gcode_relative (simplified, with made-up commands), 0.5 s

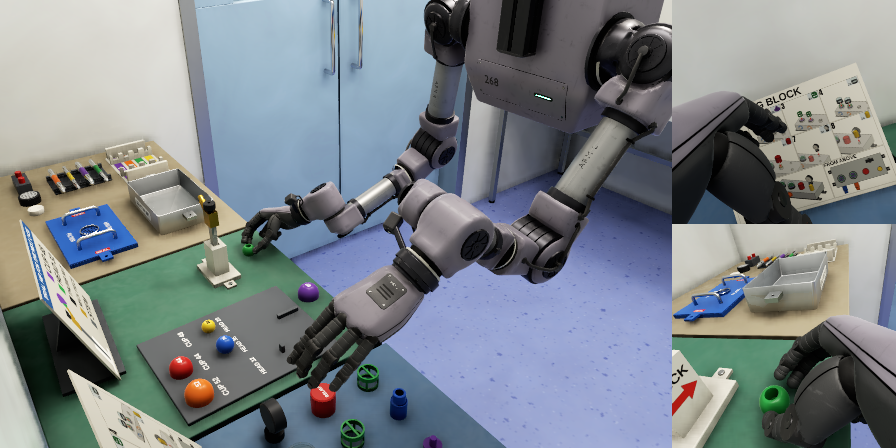R 442 -452 28, 73 1 -68, 1 -100 0, 33, tips 15 24 124, 23 72 125, 5 73 124, -11 40 66, -27 38 59. L 646 209 285, 31 -24 -92, -95 -17 -28, 96, tips 15 12 123, 26 -105 124, 5 -106 125, -16 -106 122, -40 -102 103. Base. Camera 964 691 819, -48 -71 -51, -82 57 -1

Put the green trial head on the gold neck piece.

T1 G91 G1 X5.9 Y0.3 Z-6.4 A0.0 B0.0 C0.0 S34.8
T1 M100 (thumb) -0.1 3.1 0.1
T1 M100 (index) -0.3 -4.1 -0.6
T1 M100 (middle) 0.0 -2.7 -0.4
